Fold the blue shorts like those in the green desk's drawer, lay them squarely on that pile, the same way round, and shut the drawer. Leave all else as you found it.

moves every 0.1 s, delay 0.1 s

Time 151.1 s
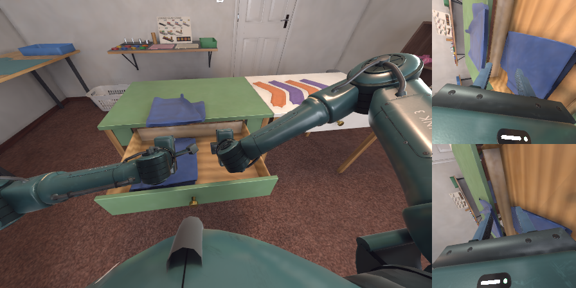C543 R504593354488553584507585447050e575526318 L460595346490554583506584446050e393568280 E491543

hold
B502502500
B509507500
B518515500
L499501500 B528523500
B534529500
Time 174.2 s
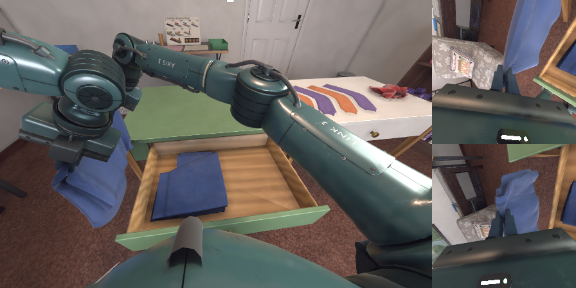C543 R417560342433574492573567513008e518529311 L424561296433574492573567514007e401488266 E491543

R500523501 L501523500
R501522501 L501522501e506506513
R502521501 L502520501e507506512
R502517501 L502517501e505506510
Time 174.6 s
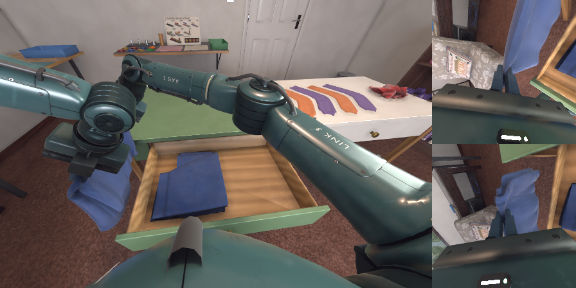C543 R417570342433574492573567513008e520535312 L424571297433574492573567514007e402491272 E491543

R503514502 L503514501
R508510503501500499500 L508510503500500499500
R514509505501500498500 L515508506500500498500
R521507507501500497500 L521507507501500497500
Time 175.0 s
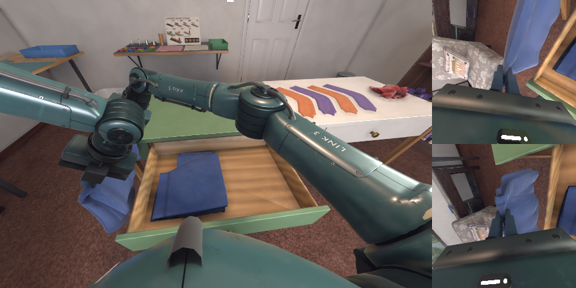C543 R419576343434575492573566514008e522538313 L425577297434575492573567514007e405494276 E491543

R525506508500500497500e519496509 L524507508501500497500
R526506509500500497500 L526506508501500497500
R526506508500500497500 L526506508500500497500
R525507507501500497500 L525506507500500497500
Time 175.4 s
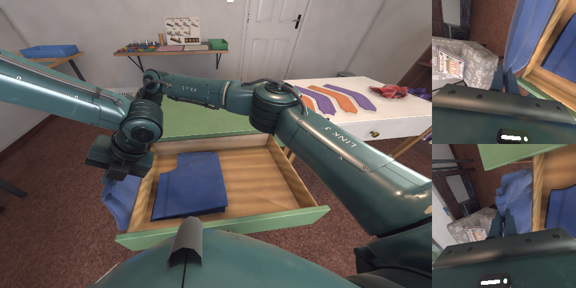C543 R428579346437577493576563514008e530537317 L435580301437577493576563515007e411495282 E491543

R523507507 L523507506
R522507506500500498500 L522507506501500498500
R523507506 L523507506501500498500e519503510
R523508505500500499500 L523507506
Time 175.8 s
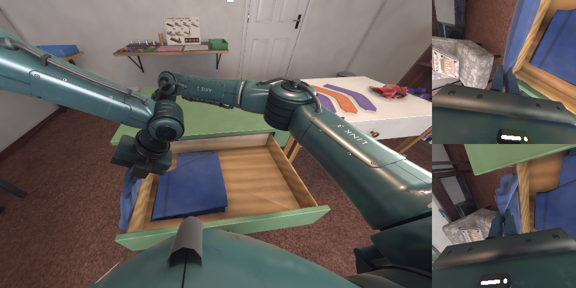C543 R438582349440580494578561514008e538537319 L445583304440579493578561515007e418498287 E491543

R523508505501500499500 L523508506500500499500
R522509505 L522510505
R522510505500500499500 L522510504501500499500
R522511504 L522511504501500499500
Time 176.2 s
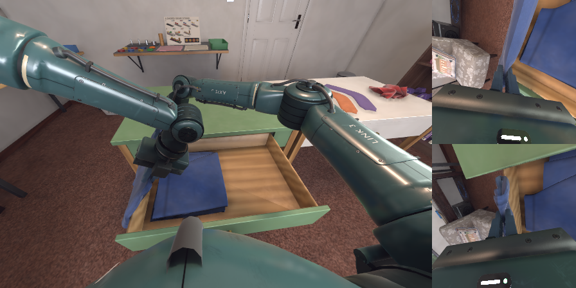C543 R448585351441580494579559514008e547538321 L454587306441580493579559515007e427501292 E491543

R522512504500499499500 L521511504
R521513504 L520513504500500499500
R520514504500500499500 L520513504
R520513503 L520514504
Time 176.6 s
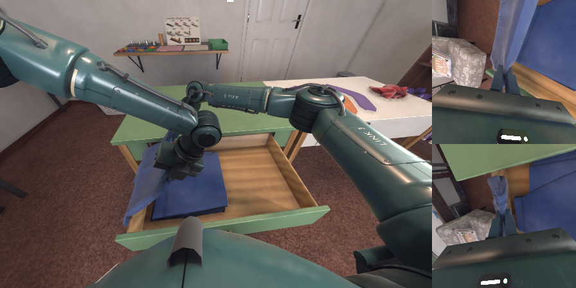C543 R457591353442581494580559514008e555541321 L463592308442581494580559515007e434505296 E491543

R520514503 L520514503
R519514503 L519514503501500499500e519510505
R518514503500500499500 L519514504e518510504
R518514504 L518514504e518511504
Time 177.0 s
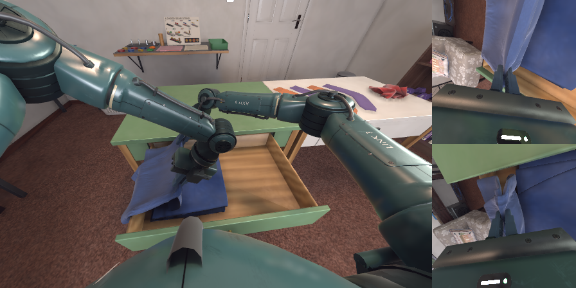C543 R465597354442581494580558514008e561544321 L472598309442581494580558515007e442511298 E491543

R518515503 L517515503
R517515503501499499500 L517515503501500499500
R516515503 L517515503e511518504
R515515503501500499500 L516514504e507522505
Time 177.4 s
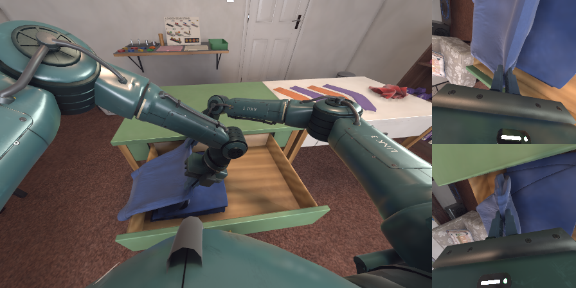C543 R472603356443582494581557515007e567547320 L479604310443582494580557515007e450516300 E491543

R516515503 L515514503501500499500e508523505
R515514503 L515514503e508522504
R515515502501500500500 L515515503e508523503
R514514502 L514515503e510519501
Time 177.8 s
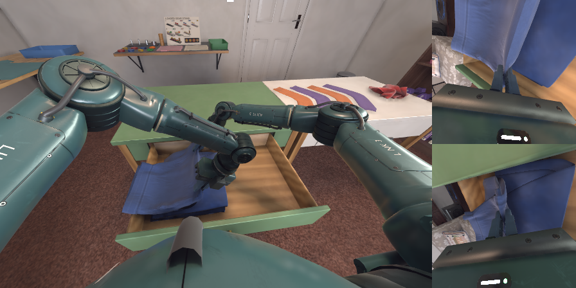C543 R479609357444582495581556515007e571550319 L485610312443582495581557516007e453526302 E491543

R514513502 L513514502e512516500
R513513502 L514513503e510519500
R513513502 L513513503e508521500
R513513503 L513513502e509519499
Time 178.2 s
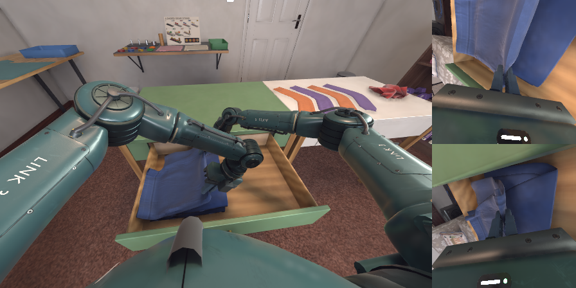C543 R484615358444582496581556515008e575553318 L491616313443582495581557516007e458534303 E491543

R513513502 L513512502
R512512502 L512512502e509515497
R512512501 L511512502e507518497
R511511502 L511512502e509518497
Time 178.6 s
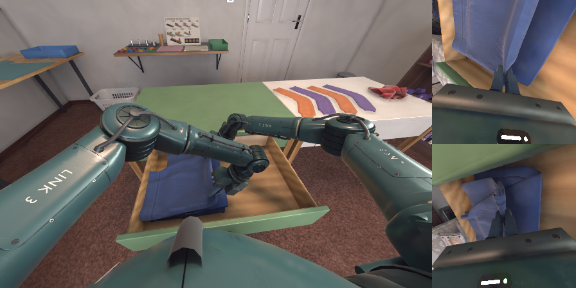C543 R490621359443582496581556515008e577556316 L496622314443582495581557516007e462542302 E491543

R510510502 L511511502501500499500e509515497
R510511501 L511510502e507513496
R510509501 L509509501e506514496
R507507501500500499500 L506507500e504510497
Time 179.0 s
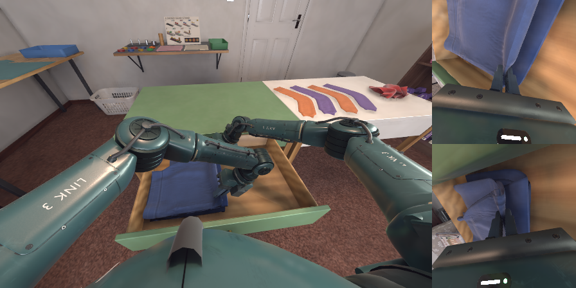C543 R494625360443582496581557515008e580558315 L501626315444583496581556516007e466548300 E491543

Le501505499
R502503500
hold
L501501500
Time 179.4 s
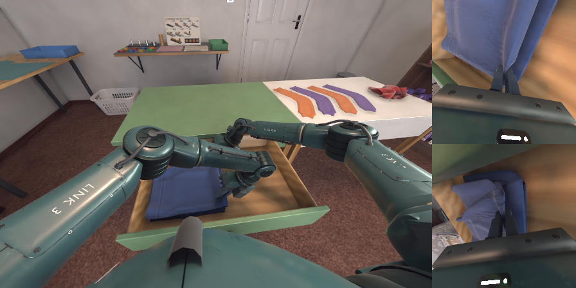C543 R495627360443582496581557515009e580559315 L502628315443582496581556516008e467552300 E491543

R505502500 L503500500500501499500e499505500
R507502501 L506499499499501500500e501511498
R508502501 L507499500499501500500e501516497
R507502501500500499500 L506499501e500519496
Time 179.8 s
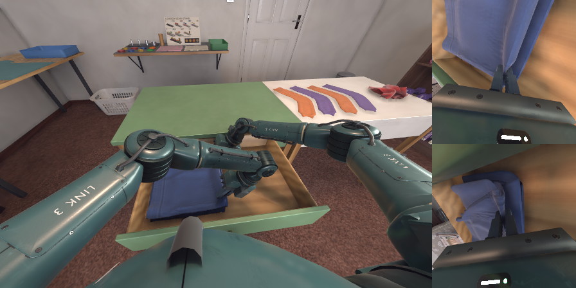C543 R497626360443582496581557515009e581559315 L504627315443582496581557515007e467553299 E491543

R506502502500500500500 L505500502500501501500e501523494
R505502502 L504500502500500501500e502525493
R504502501500500500500 L503500501500500501500e501518494
Le501506498
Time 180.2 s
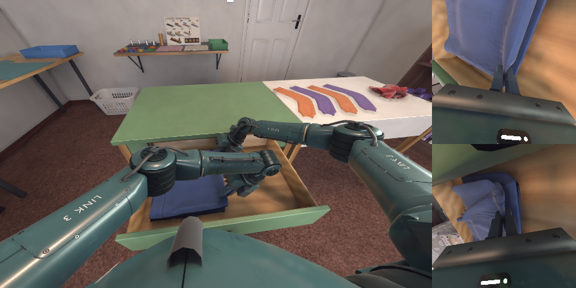C543 R498626361442581496580558515008e582559314 L505627315442581495580558515007e468562297 E491543

hold
hold
hold
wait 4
R500501500500500499510 L498499500500499500510
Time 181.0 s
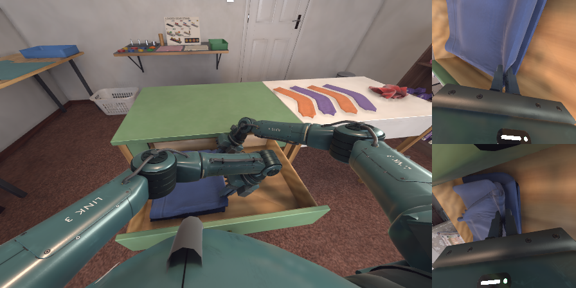C543 R499626361442581496580558515008e583559314 L506627315442581496580558514007e468564296 E491543

R498499500500500499517 L496497500500499500518
R496497500 L496496500
R494495500500499499512 L496496499501500499514e493494504
R495496499 L496497499e494491505
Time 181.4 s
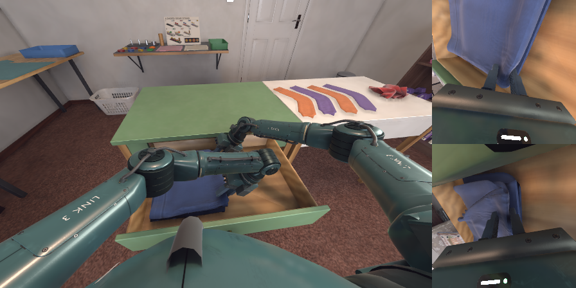C543 R498625361442581495580558515029e582559314 L504626315442581495580558515029e466563297 E491543

R497497500500500498500 L497497500500500499500e495491504
R502499500501501497500 L502499500500500497500
R507499501501500496500 L507499501500500496500
R511500502501500495500 L510500501501500495500
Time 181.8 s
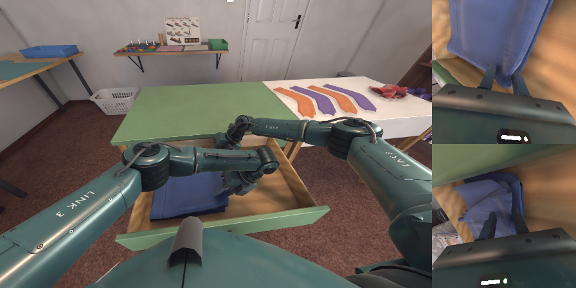C543 R498624361445583496582555515034e581557315 L504625315445583496582555515034e464561298 E491543

R511499503501500494500 L511500502501500495500
R511499502501501494500 L511500502501500494500
R511500501501501495500 L511500502501501494500
R511500501500500495500 L510500501501501495500
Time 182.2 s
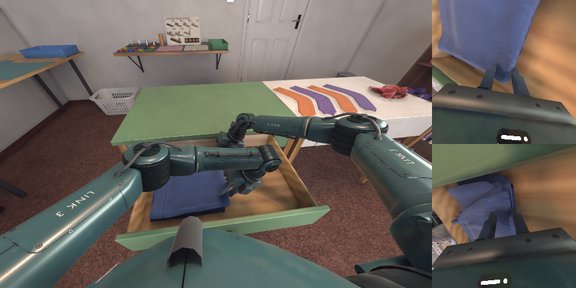C543 R502624362452588497586548516034e582555315 L509625316451587497586549516034e465560298 E491543

R510500502500500495500e499491502 L510500501501500495500
R510498502501500494500 L511498501501500494500
R510496501502500493500 L511496501501500493500
R511494501501500493500 L511495501501501493500
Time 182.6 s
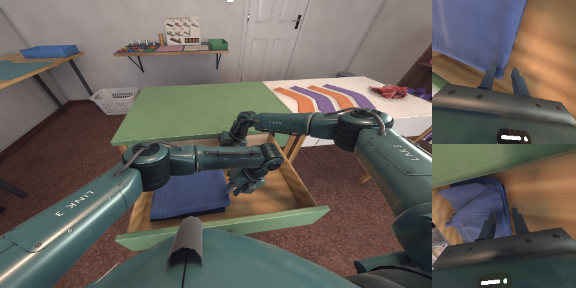C543 R506624362459591498590541516034e582551316 L513624316458591499590541516034e465560298 E491543

R511494501501501493500 L510495501501501493500
R511495501501501493500 L511495501501500493500
R511495501501500493500 L511495502501500493500
R511495501501500492500 L511495501501501493500
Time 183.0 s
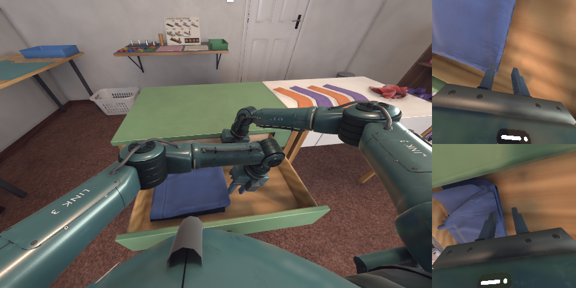C543 R511621363469595500594531516034e583547316 L518622317468595500593532516034e463560299 E491543

R510494501501500493500 L510495501501501493500
R506496501 L506496501
hold
R501500500500500499500 L500500500
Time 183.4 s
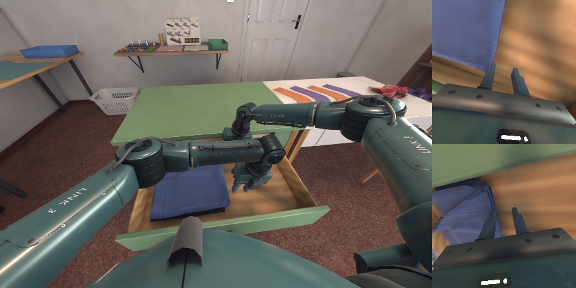C543 R514620363476597501596524516034e583544316 L521620317475597502596524516034e462559299 E491543

hold
R499500500500500500500
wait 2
L500501500
R499501499
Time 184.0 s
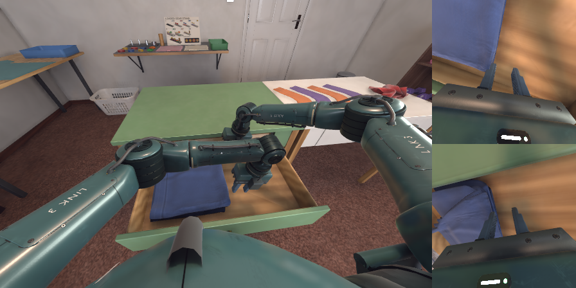C543 R514620363476597501596523516034e582544316 L521620317475597502596524516034e462559299 E491543

hold
hold
hold
R503495501500501499500 L495487500500500496500e487491506
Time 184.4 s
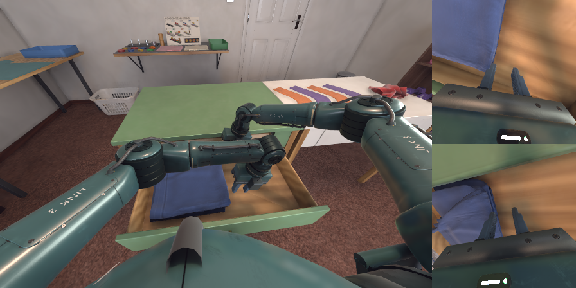C543 R514620363476597501596523516034e582544316 L521621317475597502596525516034e462559299 E491543

R506490501501501498497 L490474500500500493497e475487509
R508486501502501497500 L486466501500500492500
R508486501501501496497 L484468500500500492497
R509485501501502496500 L479472499500500492500
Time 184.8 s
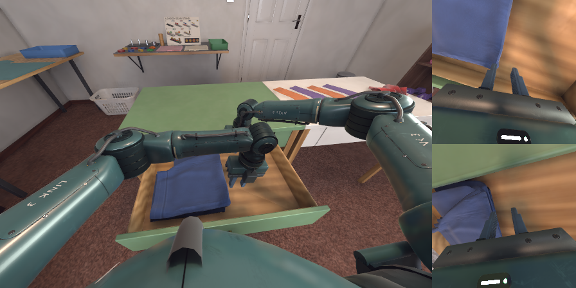C543 R517616363479598503597520515028e584542316 L517610317484599502598515515029e453555302 E491543

R510485500501502496497 L474476499500500493497
R512484500502502496500 L469478498499500495500
R512485500502502496496 L463480497499500497496e458491498
R513485499502502496500 L456482496499500498500e451482495
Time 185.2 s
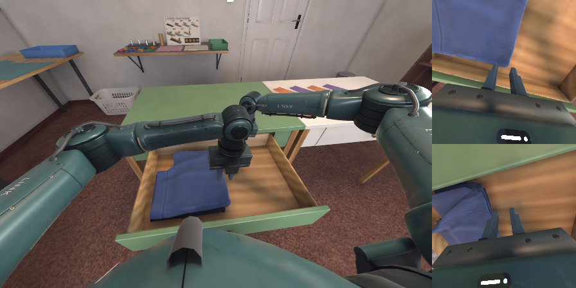C543 R521609363485599506598514513022e586537315 L505600316494600501599506516022e437553303 E491543

R514486499501502496497 L451484495499500498496e449481491
R514487499501502496500 L448486494499500497500e446488485
R515489498501502497496 L446489494499500497497
R516489497501502498500 L446493494499500498500
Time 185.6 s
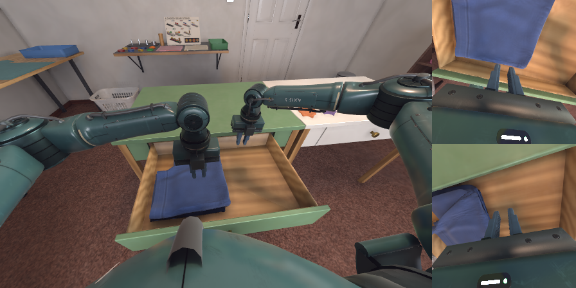C543 R527603363491599508599508510015e589533313 L484593314498600501599502516015e415546299 E491543

R516488496502502498497e513489492 L447497494499500498496
R516490495501502498500 L449499495
R517490494501503498500 L450500495
R518493493501503498500 L452501495
